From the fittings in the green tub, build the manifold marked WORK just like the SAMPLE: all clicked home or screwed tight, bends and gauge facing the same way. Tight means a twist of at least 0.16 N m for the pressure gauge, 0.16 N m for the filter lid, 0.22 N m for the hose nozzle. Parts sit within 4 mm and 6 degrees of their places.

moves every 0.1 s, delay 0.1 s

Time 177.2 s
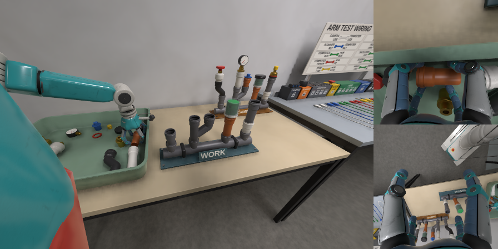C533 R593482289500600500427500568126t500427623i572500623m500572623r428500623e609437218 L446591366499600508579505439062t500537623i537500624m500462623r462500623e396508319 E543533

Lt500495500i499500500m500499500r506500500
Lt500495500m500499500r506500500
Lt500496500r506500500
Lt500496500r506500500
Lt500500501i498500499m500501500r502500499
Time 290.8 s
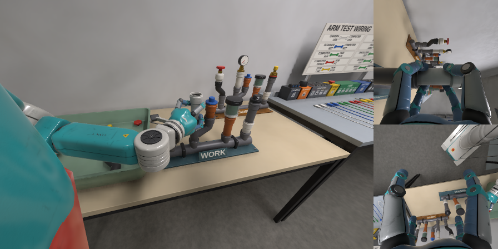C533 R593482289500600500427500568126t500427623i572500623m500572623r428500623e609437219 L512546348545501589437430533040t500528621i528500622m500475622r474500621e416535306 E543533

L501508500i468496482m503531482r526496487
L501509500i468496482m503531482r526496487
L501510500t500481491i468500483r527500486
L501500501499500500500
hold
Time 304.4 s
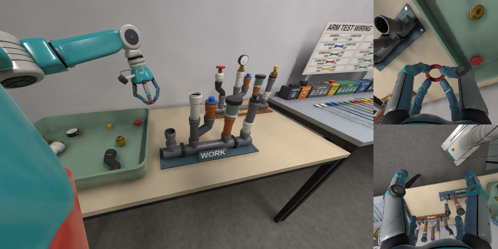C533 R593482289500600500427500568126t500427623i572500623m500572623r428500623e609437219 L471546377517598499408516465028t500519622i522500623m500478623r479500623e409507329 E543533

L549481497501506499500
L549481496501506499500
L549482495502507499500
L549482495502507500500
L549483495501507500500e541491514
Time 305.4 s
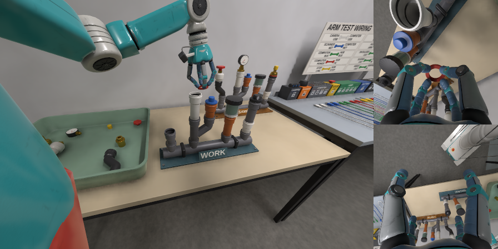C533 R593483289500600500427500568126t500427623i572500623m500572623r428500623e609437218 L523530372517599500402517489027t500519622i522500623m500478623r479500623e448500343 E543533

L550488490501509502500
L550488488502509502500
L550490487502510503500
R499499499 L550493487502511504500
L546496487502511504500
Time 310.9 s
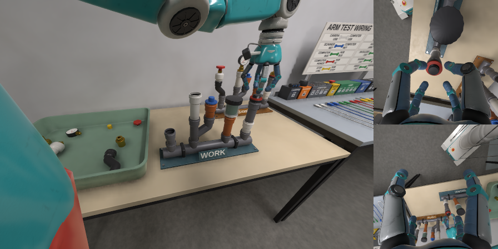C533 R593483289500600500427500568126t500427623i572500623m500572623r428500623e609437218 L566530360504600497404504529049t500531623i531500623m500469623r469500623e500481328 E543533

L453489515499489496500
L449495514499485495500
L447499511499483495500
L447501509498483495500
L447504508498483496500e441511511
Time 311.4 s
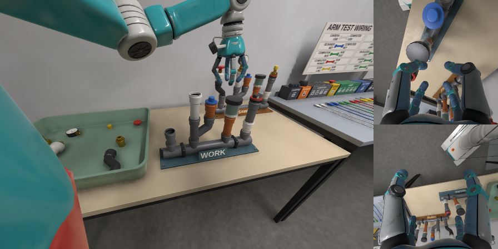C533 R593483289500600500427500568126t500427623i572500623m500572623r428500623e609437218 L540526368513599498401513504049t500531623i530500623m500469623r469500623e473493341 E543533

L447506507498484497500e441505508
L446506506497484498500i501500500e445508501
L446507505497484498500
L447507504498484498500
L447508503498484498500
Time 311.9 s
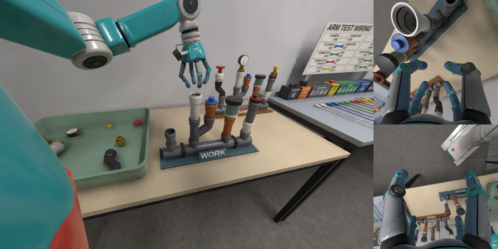C533 R593483289500600500427500568126t500427623i572500623m500572623r428500623e609437218 L511530372518598499405517473049t500531623i531500623m500469623r469500623e442499344 E543533

L447508503497484499500
L447508502497484500500
L447509501498485500500
L447509501498485500500
L447509500498484500500
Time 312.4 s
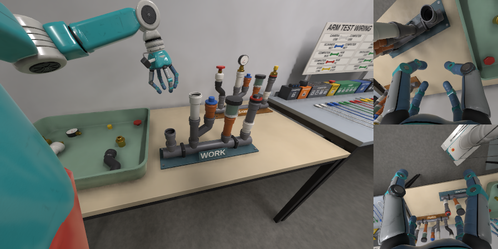C533 R593483289500600500427500568126t500427623i572500623m500572623r428500623e609437219 L480536374520598501419517443049t500531623i531500623m500469623r469500623e411500334 E543533

L448509500498484500500
L448510499498485501500
L448510499497485501500
L447510499498484501500
L448511498498484501500e474500474
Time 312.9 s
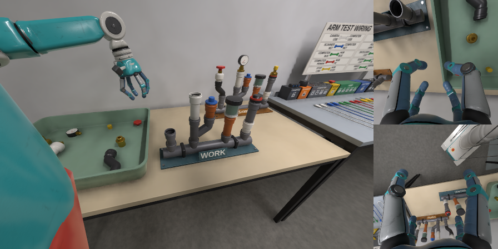C533 R593483289500600500427500568126t500427623i572500623m500572623r428500623e609437219 L454542374519598502437514423049t500531623i531500623m500469623r469500623e395497324 E543533

L448511497498484502500e477502474
L448511497498484502500
L448511497499484502500
L448511497499484503500
L448512497499484503500
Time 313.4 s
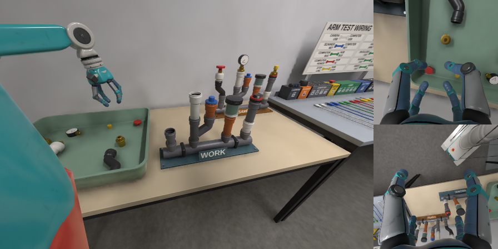C533 R593482289500600500427500568126t500427623i572500623m500572623r428500623e609437219 L426548373515599505463510408049t500531623i531500623m500469623r469500623e382497310 E543533

L448512497499484502500
L448512496499484502500
L449511495499484503500
L449512495499484504500
L449512495500484503500
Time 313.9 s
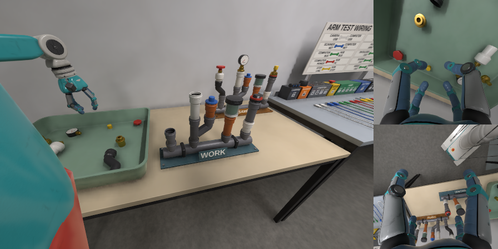C533 R593482289500600500427500568126t500427623i572500623m500572623r428500623e609437219 L398555371509599506492507401049t500531623i531500623m500469623r469500623e376498299 E543533

L448512495500483503500
L448513494500483504500
L449513494500483504500
L449513494500483504500
L450513494501482504500
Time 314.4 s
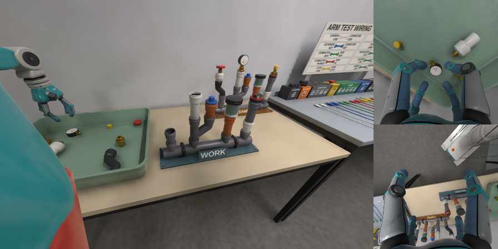C533 R593482289500600500427500568126t500427623i572500623m500572623r428500623e609437219 L370563368501600507523506403049t500531623i531500623m500469623r469500623e374499293 E543533

L451513494501482504500
L454513493501485504500
L460512494501489503500
L469511495500493502500
L477509497500495501500
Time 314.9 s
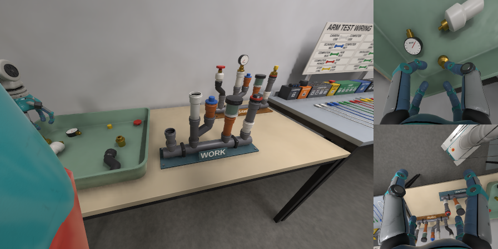C533 R593482289500600500427500568126t500427623i572500623m500572623r428500623e609437219 L345571364494600507548509413049t500531623i531500623m500469623r469500623e376501295 E543533

L487505498502480500500
L495501499504461498500
L499499500505450497500
L500498500504448496500
L500498500504448496500
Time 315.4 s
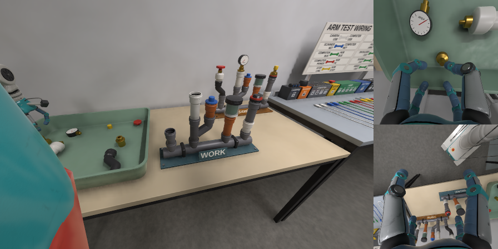C533 R593482289500600500427500568126t500427623i572500623m500572623r428500623e609437219 L341574364492599507593510464049t500531623i531500623m500469623r469500623e378503298 E543533

L500499500504448496500
L500499500505447496500
L500498499505447497500e500503499
L500498499504448497500
L500499500504450496500
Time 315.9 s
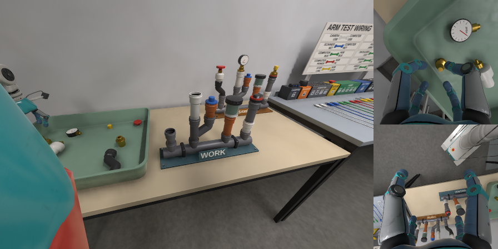C533 R593483289500600500427500568126t500427623i572500623m500572623r428500623e609437219 L341574364492599507587504549049t500531623i531500623m500469623r469500623e379505298 E543533

L500499500504462497500
L500498500502478499500
L499498499501490499500
hold
L500499500500499500500
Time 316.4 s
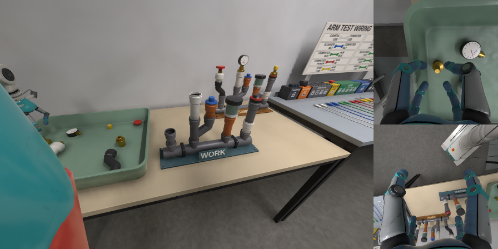C533 R593483289500600500427500568126t500427623i572500623m500572623r428500623e609437219 L341574364493599507553498585049t500531623i531500623m500469623r469500623e380507298 E543533

hold
hold
hold
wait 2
L500498500
hold
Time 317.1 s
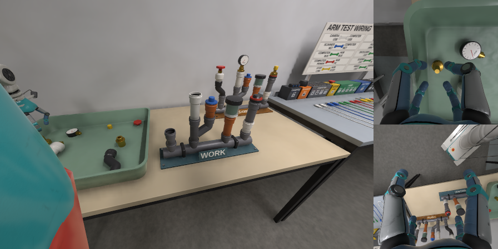C533 R593483289500600500427500568126t500427623i572500623m500572623r428500623e609437219 L341574364492599507553498585049t500531623i531500623m500469623r469500623e380507298 E543533

L500498500
hold
hold
hold
hold
hold
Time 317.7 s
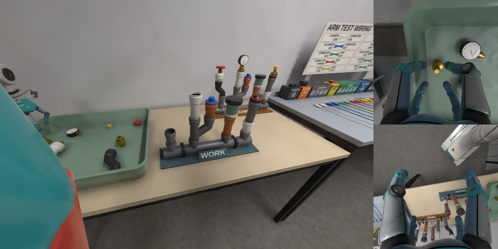C533 R593483289500600500427500568126t500427623i572500623m500572623r428500623e609437219 L341574364492599507553498585049t500531623i531500623m500469623r469500623e380507298 E543533

hold
hold
hold
hold
hold
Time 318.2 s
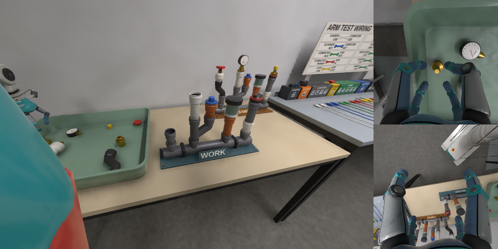C533 R593483289500600500427500568126t500427623i572500623m500572623r428500623e609437219 L341574364492599507553498585049t500531623i531500623m500469623r469500623e380507298 E543533

hold
hold
L501510495
L503523492
L503531492
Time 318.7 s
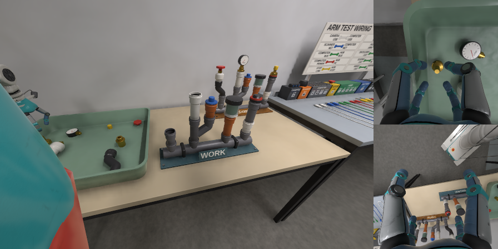C533 R593483289500600500427500568126t500427623i572500623m500572623r428500623e609437219 L341577363492599507553498585049t500531623i531500623m500469623r469500623e381509298 E543533

L502531495500501500500
L500527497
L500520499
L500510500
hold
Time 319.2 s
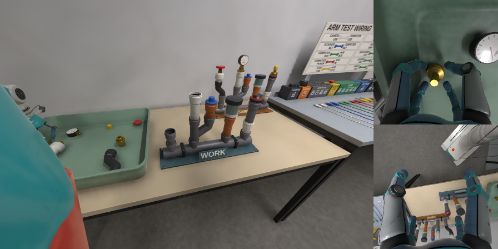C533 R593483289500600500427500568126t500427623i572500623m500572623r428500623e609437219 L342592361492599507554498584049t500531623i531500623m500469623r469500623e386513302 E543533

L499498499
hold
hold
L500500500
L500501500
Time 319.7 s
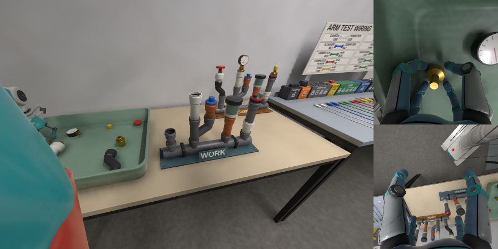C533 R593483289500600500427500568126t500427623i572500623m500572623r428500623e609437219 L342592361492599507554498584049t500531623i531500623m500469623r469500623e386513302 E543533

L499502500
L499502500
L500499500
hold
hold
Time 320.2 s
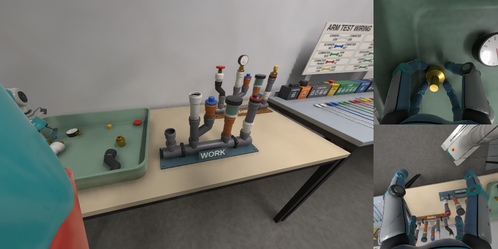C533 R593483289500600500427500568126t500427623i572500623m500572623r428500623e609437219 L342593361492599507554498584049t500531623i531500623m500469623r469500623e387513304 E543533

hold
hold
hold
hold
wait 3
Lt500495500i495500500m500505500r505500500
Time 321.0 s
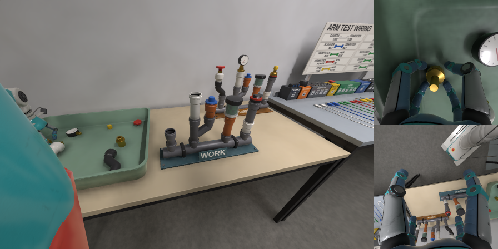C533 R593483289500600500427500568126t500427623i572500623m500572623r428500623e609437219 L342593361492599507554498584049t500531623i531500623m500469623r469500623e387513304 E543533

hold
Lt500495500i495500500m500506500r505500500
L500498500t500495500i495500500m500506500r505500500
Lt500495500i495500500m500506500r505500500
Lt500495500i495500500m500506500r505500500
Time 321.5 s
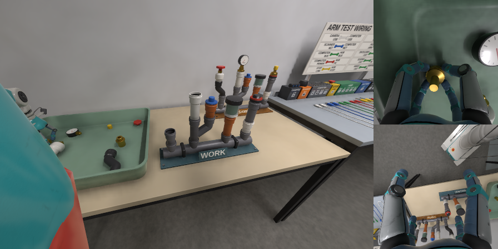C533 R593483289500600500427500568126t500427623i572500623m500572623r428500623e609437219 L342593361492599507554498584035t500524623i525500623m500476624r475500623e387513303 E543533

Lt500499500i497500500m500501500r505500500
Lt500491496i487500495m500514494r513500495
Lt500482490i475500486m500527485r525500486
Lt500475485i466500477m500535476r533500477
Lt500476486i467500478m500534477r532500478
Li469500480m500534478
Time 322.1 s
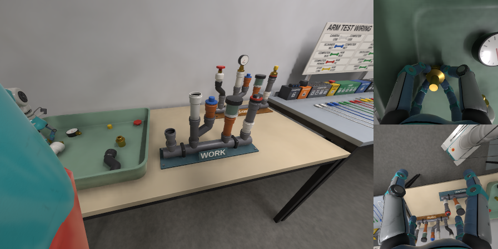C533 R593483289500600500427500568126t500427623i572500623m500572623r428500623e609437219 L342593361492599507554498584030t500521623i521500622m500478623r479500623e387513303 E543533

Lr531500480
hold
hold
L500485499
L501469500
L507458501
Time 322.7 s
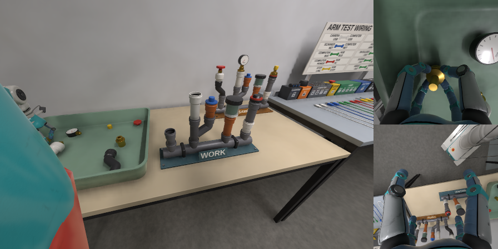C534 R593483289500600500427500568126t500427623i572500623m500572623r428500623e609437218 L342589361492599507554498584030t500521623i521500622m500478623r479500622e386513301 E543533

L516455502
R500499500 L528457503500500499500
L537462504500502498500
L542466504500507496500
L544469505500511494500
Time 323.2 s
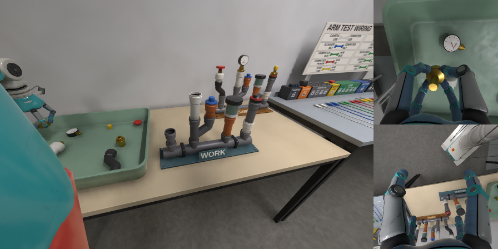C533 R593483289500600500427500568126t500427623i572500623m500572623r428500623e609437219 L356568363494599508556497583029t500521623i521500622m500478623r479500622e378510290 E543533

L546471505501512493500
L547473504501512493500
L548475503501512494500e500498502
L548476503502513495500
L549478503502513495500
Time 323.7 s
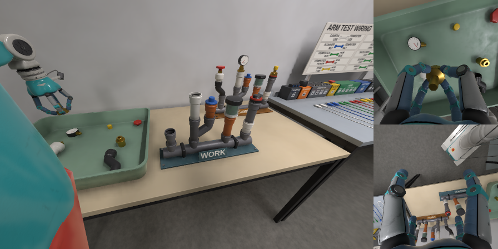C533 R593483289500600500427500568126t500427623i572500623m500572623r428500623e609437219 L384553365507599510574488566029t500521622i521500622m500478623r479500622e378510288 E543533

L550479503501512495500
L549479502501512495500
L549480502502512495500
L550482501503511496500
L551482501503511497500
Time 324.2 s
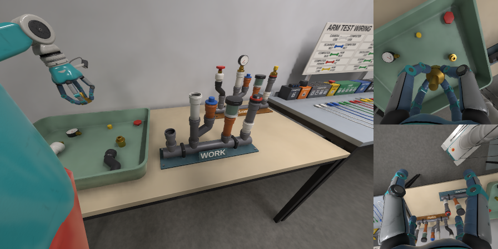C533 R593483289500600500427500568126t500427623i572500623m500572623r428500623e609438219 L408543367516598511584480550029t500521622i521500622m500478623r479500622e380511293 E543533

L551483501502512497500
L551484501502512497500e506491522
L551485500502512497500e503485523
L551485499503511497500e509490525
L552486499503511498500
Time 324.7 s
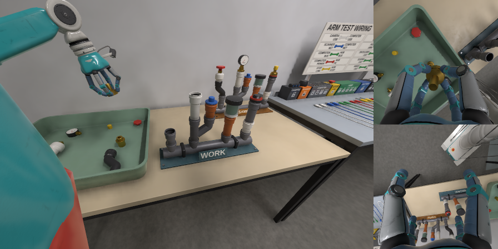C533 R593483289500600500427500568126t500427623i572500623m500572623r428500623e609437219 L436535367523597511592475529029t500521622i521500622m500478623r479500622e384508305 E543533

L552486499503511499500
L551487499503511499500i470499482
L551488499503511499500
L551489499503511499500
L552489498502511500500
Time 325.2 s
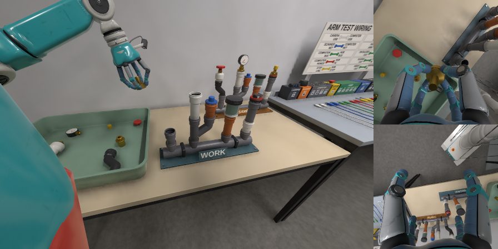C533 R593483289500600500427500568126t500427623i572500623m500572623r428500623e609437219 L468529367527596511596472506029t500521622i521500622m500478623r479500622e399506323 E543533

L552490498502511500500
L552491498503511500500
L553491497503512501500
L553491496503512501500
L553492497503511502500
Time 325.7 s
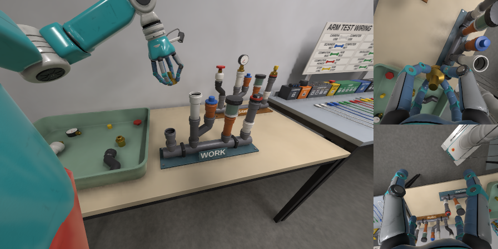C533 R593483289500600500427500568126t500427623i572500623m500572623r428500623e609437219 L494525366527596509596474486029t500521622i521500622m500478623r479500622e417505335 E543533

L553494496502511502500
L552494496502511503500
L552495496502511503500
L553495495502512503500
L553496495502512504500
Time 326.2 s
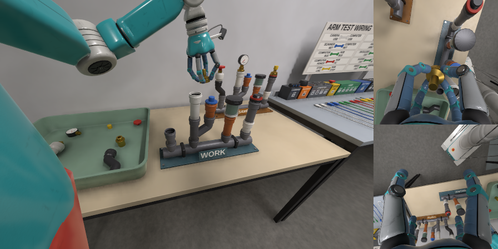C533 R593483289500600500427500568126t500427623i572500623m500572623r428500623e609437219 L523523364523597507592480465029t500521622i521500622m500478623r479500622e444502342 E543533

L553497495502512505500
L553498494501512505500
L552500494501513506500
L551501494500514507500
L547502495500513507500
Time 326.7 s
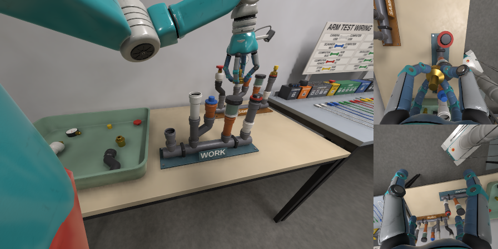C533 R593482289500600500427500568126t500427623i572500623m500572623r428500623e609437218 L555524361512599503581492441029t500521622i521500622m500478623r479500622e481491338 E543533

L539504495500512508500
L527506496499511508500
L516507498499510507500
L507505499499506504500
L502501499500502501500
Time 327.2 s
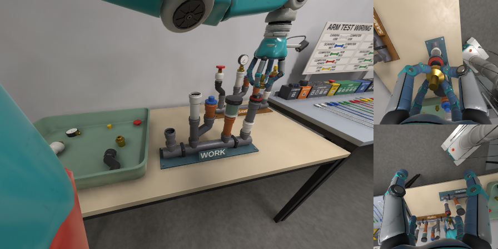C533 R593482289500600500427500568126t500427623i572500623m500572623r428500623e609437219 L568528359500600500569500427029t500521622i521500622m500478623r479500622e502479327 E543533

hold
hold
hold
hold
L499500500501500499500
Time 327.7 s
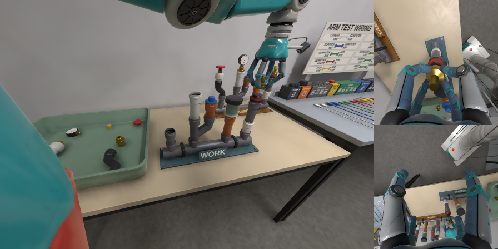C533 R593482289500600500427500568126t500427623i572500623m500572623r428500623e609437219 L568528359500600500568500427029t500521622i521500622m500478623r479500622e504478325 E543533

L499502499502500498500
L499503499503500496500
L499504498503500496500
L498504498503500496500
L499504498504500496500
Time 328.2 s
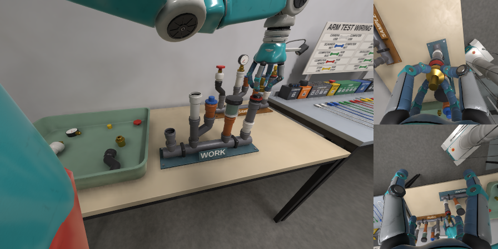C534 R593482289500600500427500568126t500427623i572500623m500572623r428500623e609437218 L568530359505600504568500427029t500521622i521500622m500478623r479500622e499483328 E543533

L498503499503500497500
L499503498
L499503499500500499500
L499504499
L499503500i470499483m500534477r531499480
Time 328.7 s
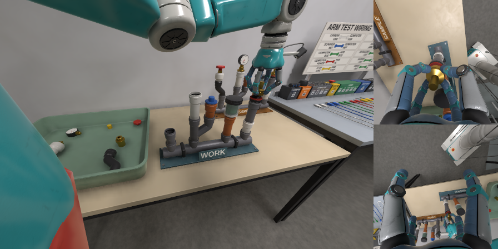C533 R593482289500600500427500568126t500427623i572500623m500572623r428500623e609437219 L568533359509599508568500427029t500521622i521500622m500478623r479500622e495488330 E543533

L500502499i470499483r531499480
L500503499i470499483r531499480
L499503499i470499482r531499479
L499498499i470499483r531499480
Li470499483r531499480
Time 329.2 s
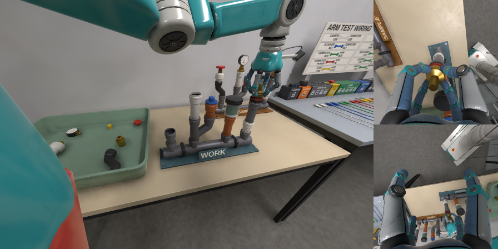C533 R593482289500600500427500568126t500427623i572500623m500572623r428500623e609437219 L568534359510599508568499427029t500521622i521500622m500478623r479500622e495489331 E543533

Li470499483r531499480
Li471499483r532499480
Li471499483r531499480
Li471499483r531499480
L500498499500505501500i471499483r531499479
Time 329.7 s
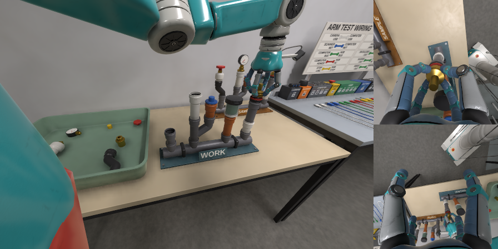C533 R593482289500600500427500568126t500427623i572500623m500572623r428500623e609437219 L568534359509599508568499427029t500521622i521500622m500478623r479500622e495489330 E543533

L499498498502525503500i471499483r532499479
L499498498504545504500i471499483r532499479
L499499499505554505500i471498483r531499479
L499499499505555505500i471498483m500535476r532499479
L499499499506555505500i471498484r532498479
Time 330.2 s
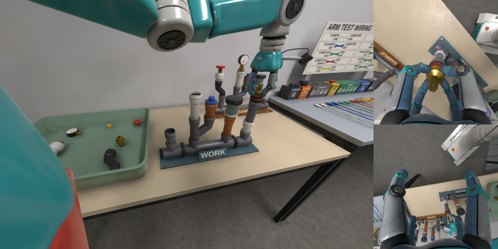C533 R593482289500600500427500568126t500427623i572500623m500572623r428500623e609437219 L568534359510599508500508400029t500521622i521500622m500478623r479500623e494487331 E543533

L499499499506555505500i471498484r532498479
L499500499505555506500i472498484m500533478r533498478
L499500499505555506500i472498484r533498478e499492502
L498500499506555506500i472498485r533498478
L498501499506555505500i473498486m499533478r533498477
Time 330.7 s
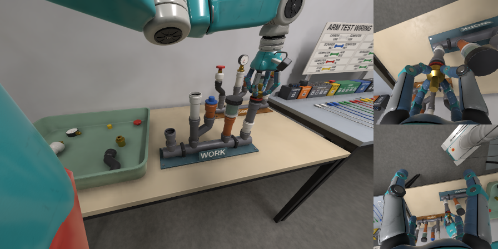C533 R593483289500600500427500568126t500427623i572500623m500572623r428500623e609437219 L568534359510599508420513441028t500521622i520500621m500479622r479500623e493485333 E543533

L499502499506555505500i473498486m499533478r531498480
L499503500506555506500i473498485m499532479r530498480
L499504500506555506500t500479488i471500481m500529482r529500480
L499504500506555506500
L498505500506555506500
